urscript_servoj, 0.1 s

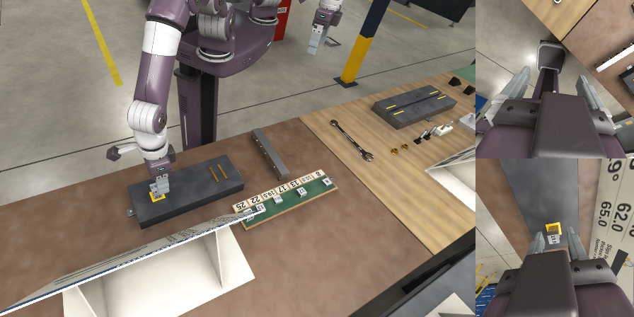R joints 74 46 15 79 0 39 -132, 186 -645 101, 0 0 -100, 85 -53 0, 46. L joints -32 8 11 108 0 53 32, 350 2 294, 0 0 -100, 0 -100 0, 94. Torso joints 792. Base. Camera 538 -946 700, -27 61 -74, 86 50 9
servoj([1.2991, 0.8000, 0.2690, 1.3791, -0.0067, 0.6881, -2.3057]) # right
rq_move(130) # right
servoj([-0.5670, 0.1319, 0.1996, 1.8783, 0.0004, 0.9326, 0.5668]) # left
rq_move(0) # left
set_torso([0.792])
set_base([0.000, 0.000, 0.0000])

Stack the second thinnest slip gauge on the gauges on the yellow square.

servoj([1.2036, 0.7355, 0.2907, 1.4447, -0.0069, 0.6682, -2.2101]) # right
set_base([0.000, 0.000, 0.0003])
